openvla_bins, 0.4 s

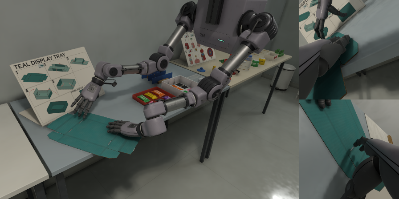R -321 45 1097, -43 72 54, -18 52 -84, 96, tips 15 -38 107, 29 132 105, 5 133 105, -19 133 102, -45 125 82. L -107 191 1006, -30 75 59, 78 55 -29, 33, tips 55 -104 74, 31 -146 93, 5 -158 97, -20 -148 94, -44 -122 85. Base. Camera 1378, 6 -87 -49

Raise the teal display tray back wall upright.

128 128 128 128 128 128 255 128 128 128 128 128 128 128 128 128 128 128 128 128 128 128 128 128 128 128 128 128 45 128 128 128 127 130 131 128 131 131 129 130 130 128 128 128 128 128 128
